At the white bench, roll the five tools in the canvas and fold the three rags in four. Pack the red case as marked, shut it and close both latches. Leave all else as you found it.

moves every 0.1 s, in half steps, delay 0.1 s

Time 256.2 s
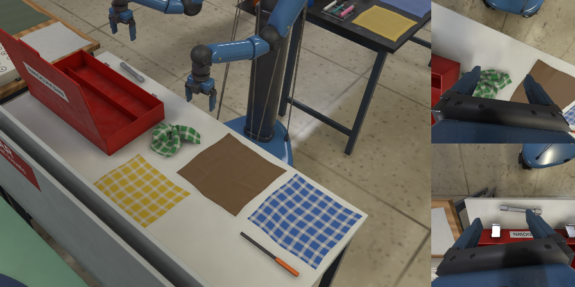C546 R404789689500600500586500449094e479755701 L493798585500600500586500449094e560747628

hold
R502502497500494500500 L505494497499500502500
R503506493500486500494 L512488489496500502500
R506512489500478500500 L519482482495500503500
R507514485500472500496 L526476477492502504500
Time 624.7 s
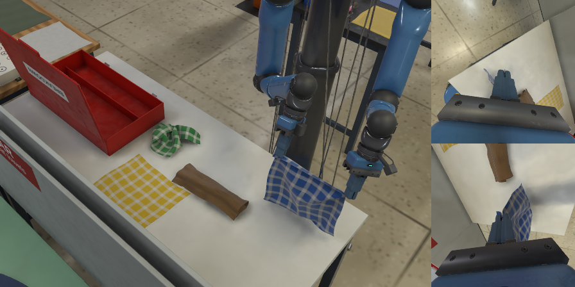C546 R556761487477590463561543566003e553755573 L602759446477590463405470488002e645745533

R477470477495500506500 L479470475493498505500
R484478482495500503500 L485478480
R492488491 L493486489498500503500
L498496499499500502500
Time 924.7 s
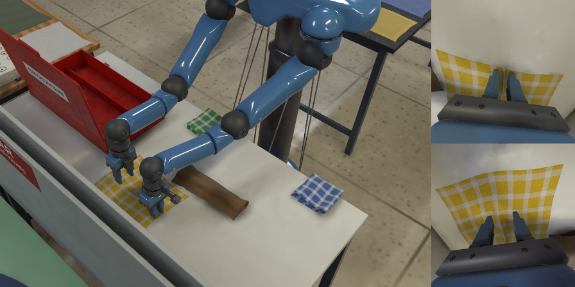C546 R428816505499600498567502574042e469769574 L458827476501600500433500425020e523763522

hold
L502506501500500500495
hold
L502506501501500498497
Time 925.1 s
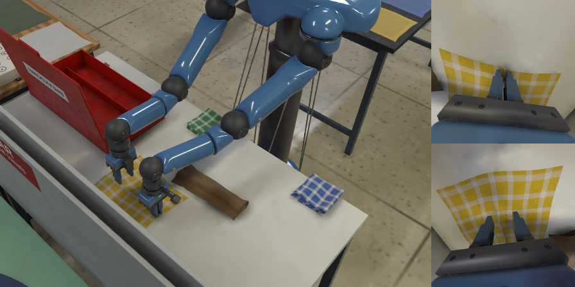C546 R428816505499600498567502574042e469769574 L458827476500600499434500425010e523764522

hold
hold
L502508501500500500495
hold
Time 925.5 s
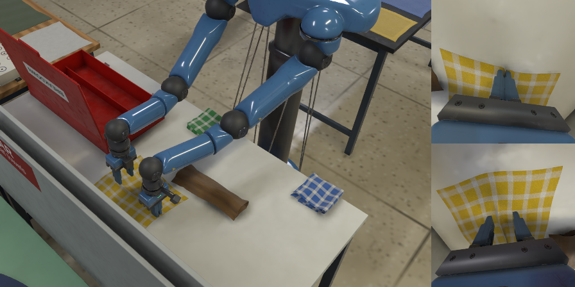C546 R428816505499600498567502574042e469769574 L458827476501600500434500425004e523763522

L502506501
hold
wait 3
L509504495502502501500
L518500487
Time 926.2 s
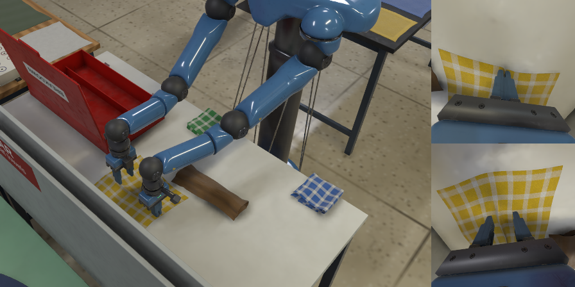C546 R428816505499600498567502574042e469769574 L458827476501600499434500425003e523763522

L525498479
L527498476
L530498472
L531498474
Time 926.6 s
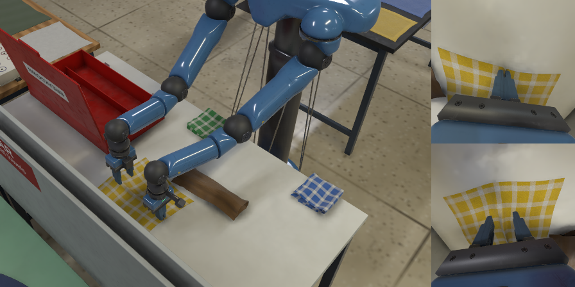C546 R427816505499600498567502574042e469769574 L463826471500600500433500426002e526766520

L530500475
L528500474
L523498480
L517500485
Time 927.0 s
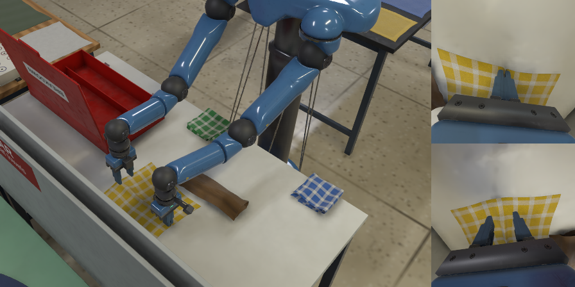C546 R427816505499600498567502574042e469769574 L470826465500600500433500426002e530769517

L509500492
hold
hold
hold
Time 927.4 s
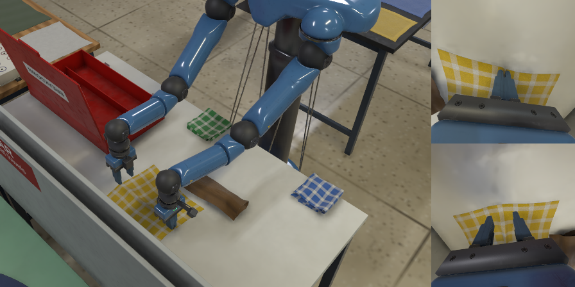C546 R427816505499600498567502574042e469769574 L472826463500600500433500426002e532769516

R502520501
R503540500503500500500
R503548500504498498500
R500542500
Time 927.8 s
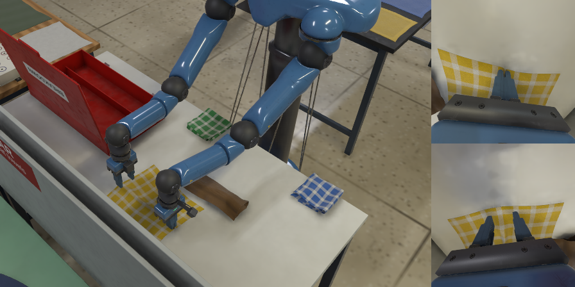C546 R428822505499600500567501574042e470770574 L472826463500600500433500426002e532769516

R502526501
hold
hold
hold
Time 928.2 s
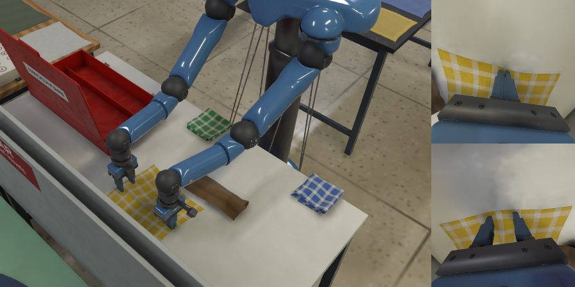C546 R428826505500600500566500575042e470769574 L472826463500600500433500426002e532769516

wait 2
R499502502
R499504502
R500504500
R500504500500500500493
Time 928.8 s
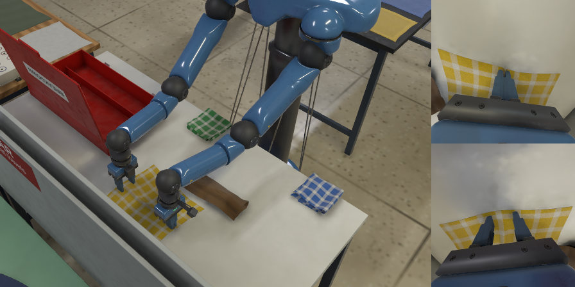C546 R428826505500600500566500575042e470769574 L472826463500600500433500426002e532769516

hold
R500506500
hold
hold
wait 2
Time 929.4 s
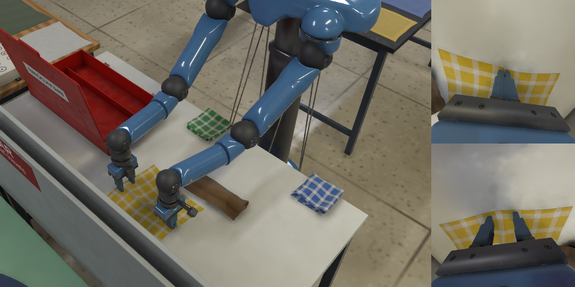C546 R428826505499600500566500575042e469769574 L472826463500600500433500426002e532769516

R500504500500500500490
R500506500500500500495
R500506500500500500505
hold
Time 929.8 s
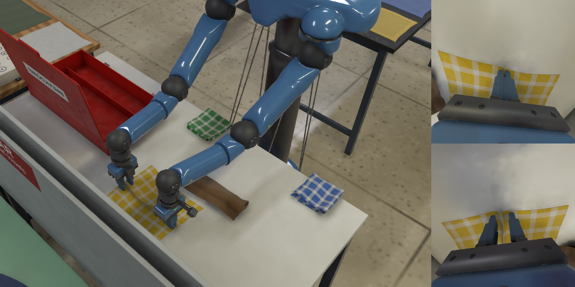C546 R428826505499600500566500575027e469769573 L472826463500600500433500426002e532769516

hold
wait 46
R502506501500500500492
hold
hold
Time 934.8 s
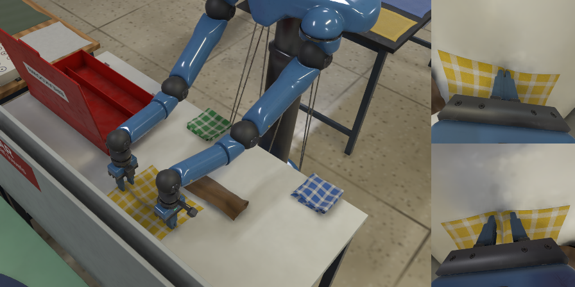C546 R428826505499600500566500575032e470769573 L472826463500600500433500426002e532769516

hold
hold
hold
R499506502501500498496
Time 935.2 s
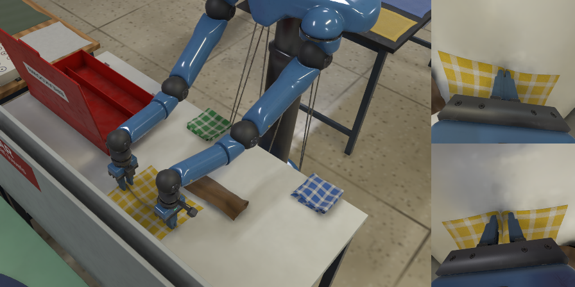C546 R428826505499600500566500575024e470769574 L472826463500600500433500426002e532769516

hold
R500506500498500499494
hold
R499506502500500500495
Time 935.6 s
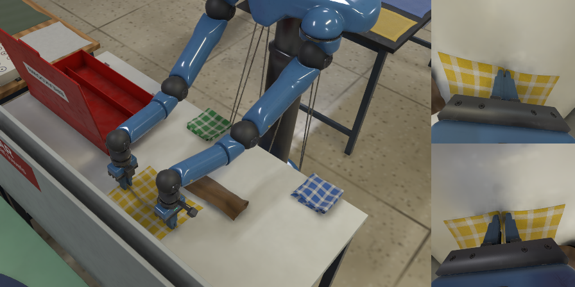C546 R428826505500600500566500575014e469769573 L472826463500600500433500426002e532769516

hold
R502506501500500500497
hold
R500508500
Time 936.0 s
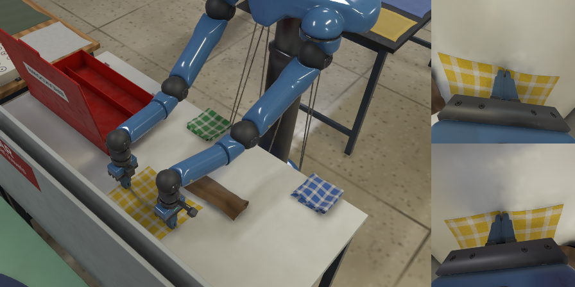C546 R428826505500600500566500575004e469769574 L472826463500600500433500426002e532769516

hold
hold
R502506501
hold
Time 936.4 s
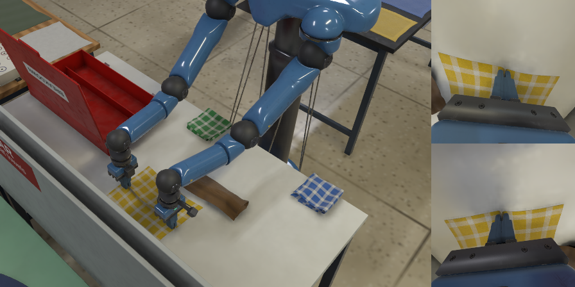C546 R428826505500600500566500575004e469769574 L472826463500600500433500426002e532769516

R500506500501500498495
hold
hold
R502508501
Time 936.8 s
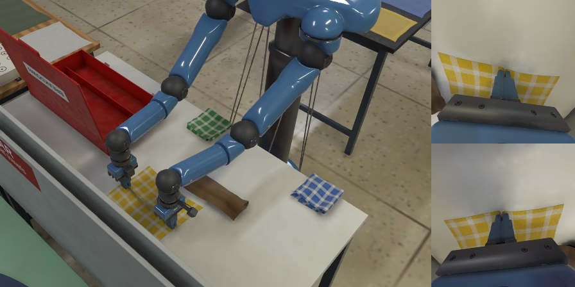C546 R428826505500600500566500575003e469769573 L472826463500600500433500426002e532769516

hold
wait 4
R502504501 L500498500
R502498501e502496501 L500492500e500492500
R502488501e502484501 L500482500e500482500
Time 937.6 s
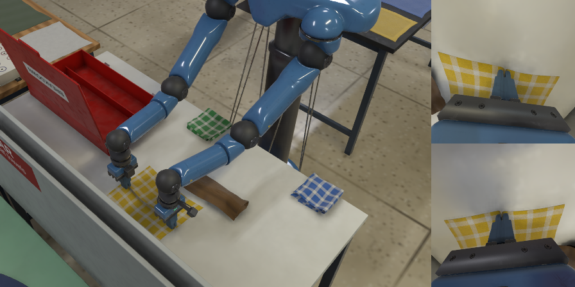C546 R428826505500600500566500575002e469769573 L472826463500600500433500426002e532769517

R500474500e500472500 L500470500e500470500
R500462500e500464500 L502462501e500464500
R500452500e500462500 L502456501e500460500
R502450501e502462501 L502452501e500460500
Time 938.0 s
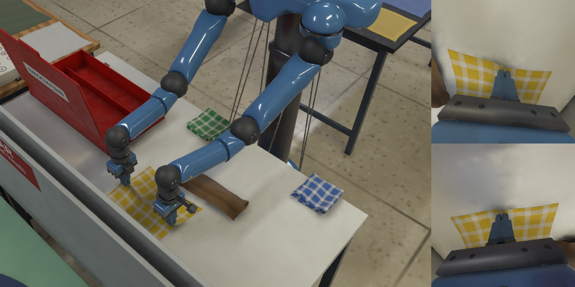C546 R428821505500600500566499575002e469763573 L472820463500600500433500426002e532764516

R500454500e502462501 L500452500e500458500
R500458500e500462500 L500458500e500460500
R500464500e500464500 L499464502e500462500
R500462500e502464501 L499464502e500462500
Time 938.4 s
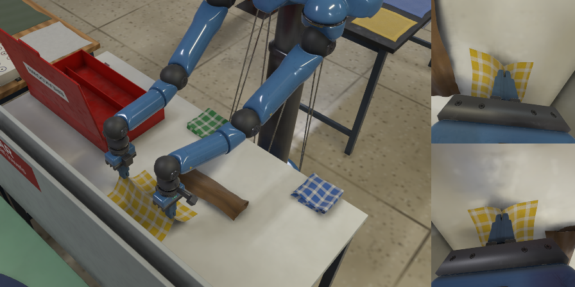C546 R428811505500600500566500575002e469754573 L472810463500600500433500426002e531755516

R502462501e502464501 L502462501e500462500
R502460501e502462501 L502460501e501460498
R500462500e500460500 L502462501e500460500
R500460500e500460500 L500460500e500460500
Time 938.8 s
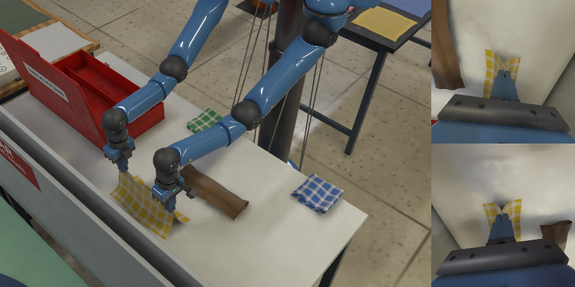C546 R428802505500600500566500575002e469746573 L472801463500600500433500426002e532746517

R499460502e502462501 L500460500e500460500
R499462502e502462501 L500462500e500460500
R500462500e502462501 L500460500e500460500
R502462501e502464501 L502460501e500462500
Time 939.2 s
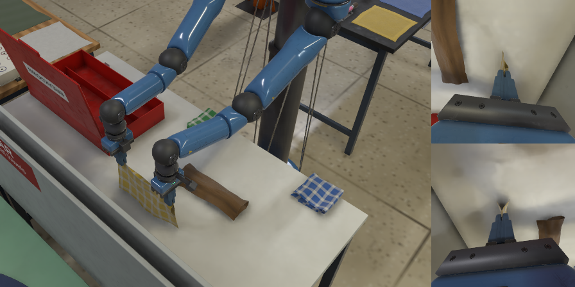C546 R428794505500600500566500575002e469737573 L472793463500600500433500426002e531737516

R502460501e502462501 L502460501e500462500
R500458500e500460500 L502460501e500460500
R500458500e500460500 L500460500e500460500
R500462500e500462500 L500462500e500460500
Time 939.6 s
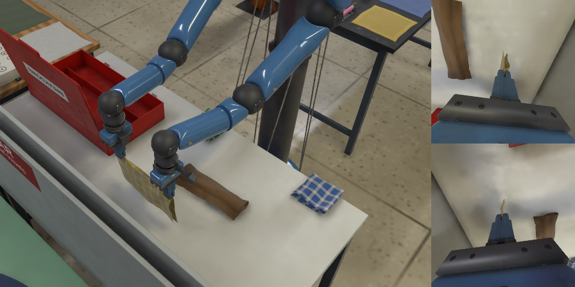C546 R428785505500600500566500575002e469728573 L472784463500600500433500426002e532729517

R500462500e502464501 L500462500e500460500
R500462500e502464501 L500462500e500462500
R502464501e502464501 L502464501e500462500
R502462501e502462501 L502462501e500460500
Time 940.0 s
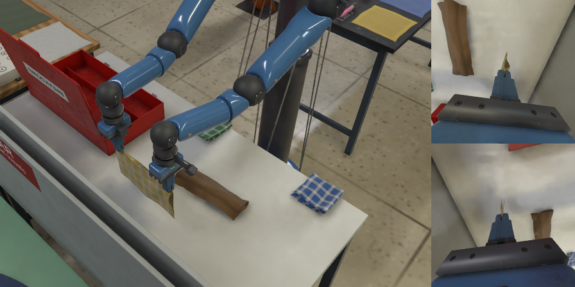C546 R428776505500600500566500575002e469720573 L472775463500600500433500426002e531720516

R500462500e500460500 L500462500e500460500
R500470500e500462500 L500468500e500462500
R500480500e502472501 L502480501e500470500
R500488500e502486501 L502490501e500486500
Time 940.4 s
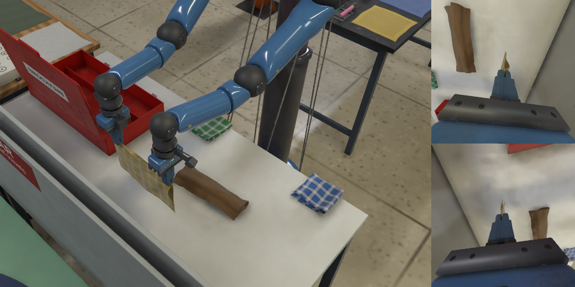C546 R428769505500600500566499575002e469711573 L472767463500600500433500426002e531711516

hold
hold
hold
hold
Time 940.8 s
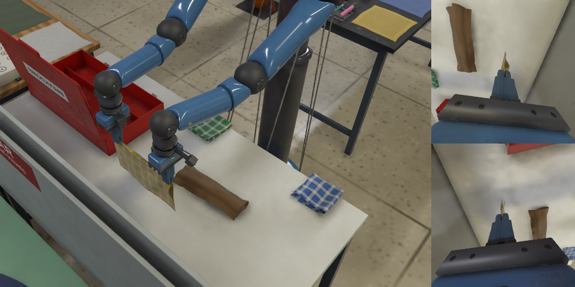C546 R428767505500600500566500575002e469709574 L472766463500600500433500426002e532710517

hold
hold
hold
B499502500
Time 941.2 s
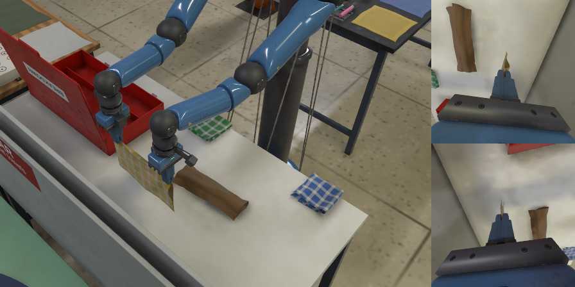C546 R428767505500600500566500575002e469709574 L472766463500600500433500426002e532710517

B496508500
B491517500
L506498499 B485525500
B481532500
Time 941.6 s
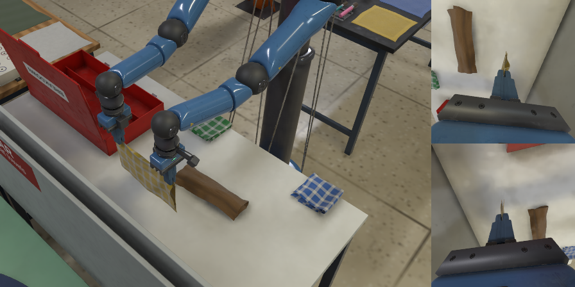C546 R430768505501600500566499575002e473709573 L475767463501600500433501426002e535710516

B478538500
B476541499
B475541499
B476540499
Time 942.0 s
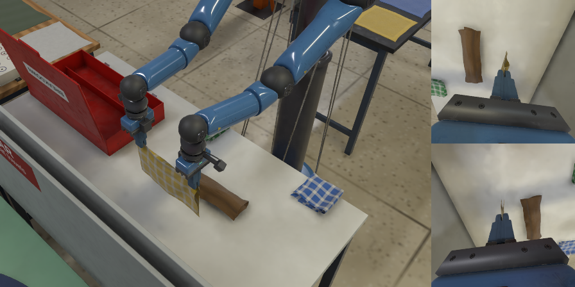C546 R450767501500600500566500575002e491709569 L494766459500600500433500426002e554710512

R496502502 B479537500
B482532500
B485525500
B489517499
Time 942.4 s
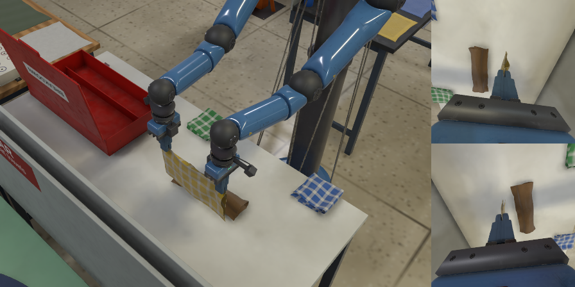C546 R469767497500600500567500575002e511709565 L513766455500600500433500426002e573710508

B495508500
hold
hold
hold
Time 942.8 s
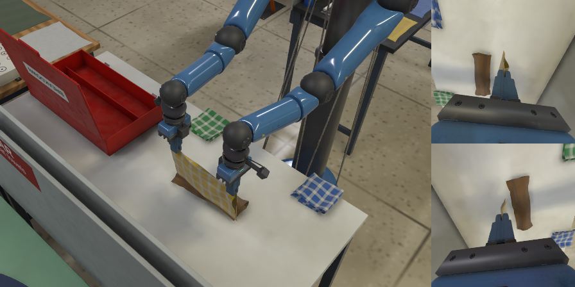C546 R475767496500600501566500575002e516709564 L519766454500600500433500426002e578710507

hold
hold
hold
hold
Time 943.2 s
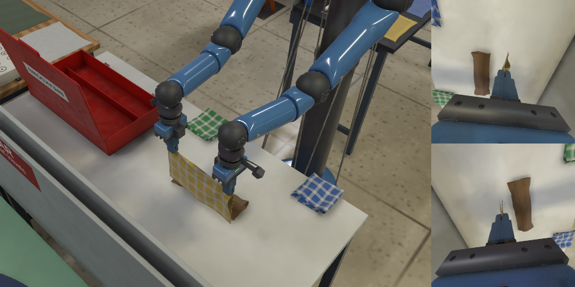C546 R473768496501600500567499575002e515709564 L517767454500600500433500426002e578710507

hold
hold
hold
hold
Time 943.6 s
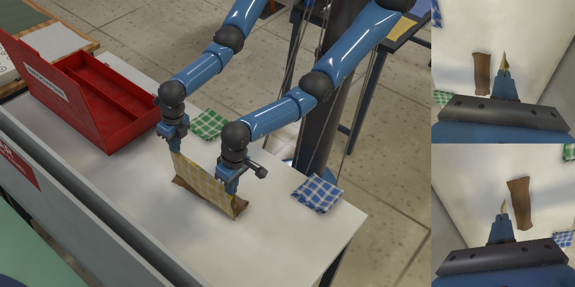C546 R474767496500600500567500575002e516709564 L518766454500600500433500426002e578710507

hold
hold
hold
hold
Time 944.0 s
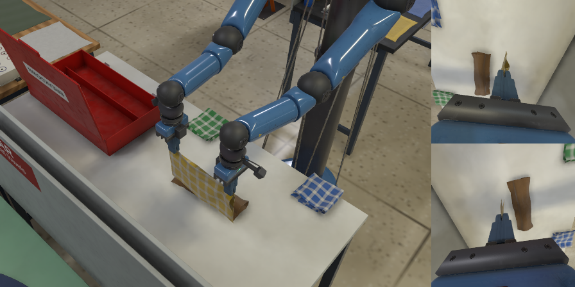C546 R474767496500600500567499575002e516709564 L518766454500600500433500426002e578710507

R500500503
R506502512498502503500 L501502508498502503500
R513504523495506506500 L506504518495506506500
R521504535494508508500 L510506526494508508500
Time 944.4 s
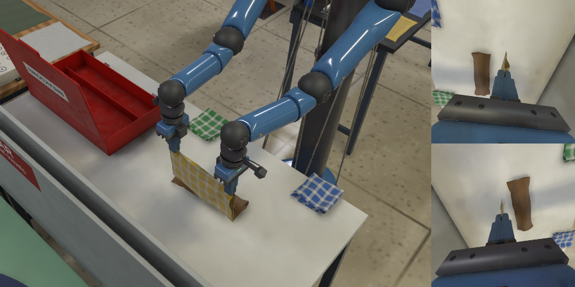C546 R475768497499600500567501574002e517712566 L518767455499600500432499426002e579712508

R528504542491510508500 L512504530491510508500
R528506545491512508500 L512506533490510510500
R525506546493512509500 L512508533491510511500
R523506544491510511500 L511508532493510509500
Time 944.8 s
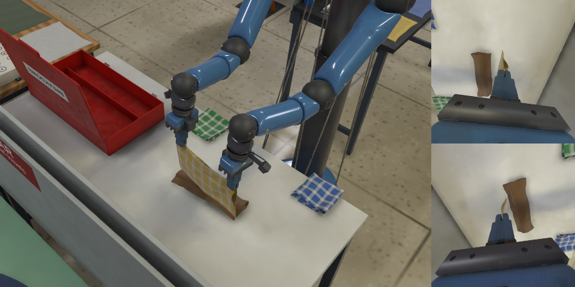C546 R480769505493600493572510568002e524728576 L520768461492599493428490432002e585725515

R525506543491510511500 L511508532491512508500
R525506543493512509500 L511508532490510510500
R526506544491512508500 L511508532491510511500
R529508544494510508500 L511508532494512508500
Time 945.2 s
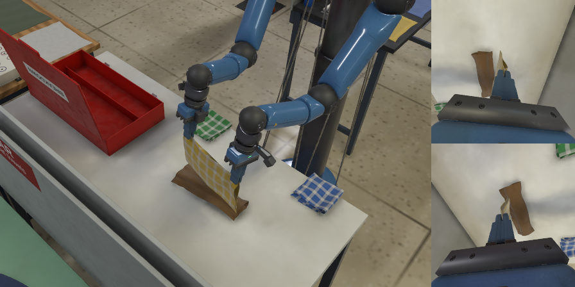C546 R485770515484598488577520561002e532740588 L523770468484598487424480439002e592735523

R530510542495510506500 L511510532495512506500
R530512542496512505500 L510512529498510506500
R530512542499512504500 L509512527499512504500
R529512541499512504500 L508512529498512503500
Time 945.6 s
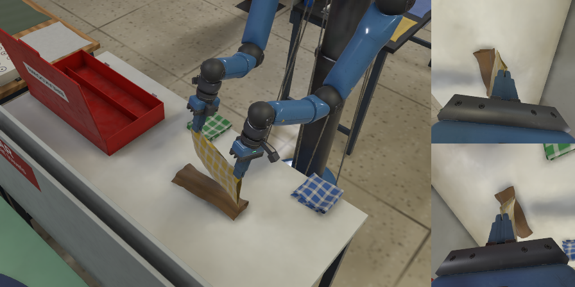C546 R492772525478596485580527553002e539747599 L525772475477596485420473446002e598741530

R529512541498512503500 L509512530498512503500
R530512542498512503500 L511512532498512503500
R532512543499512504500 L511510532499512504500
R532512543499512504500 L511510532499512504500
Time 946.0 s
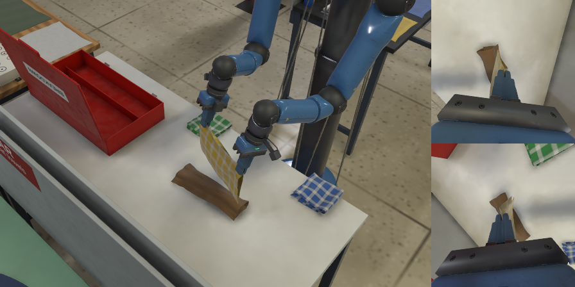C546 R499775534473595486584530545002e546751609 L527775481474595486416470455002e603745535

R530512542498512503500 L509512530496512505500
R530514539498510503500 L509516527498510503500
R528518538499510502500 L509520527499510502500
R526530531500512500500 L507528523500512500500
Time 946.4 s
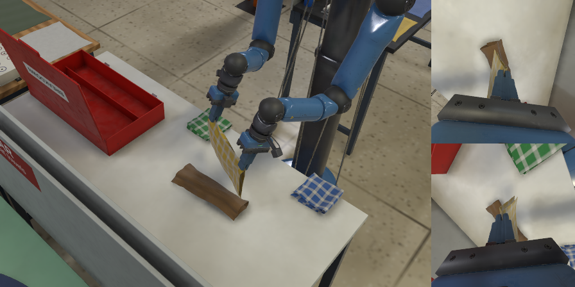C546 R506778544469594486587534537002e552754619 L529778488470594487413467463002e609748540

R526538526501510498500 L505536519501510498500
R525540523502508497500 L506540515501508498500
R522536520501508496500 L504536514501508498500
R518530517500508497500 L504530511501508498500
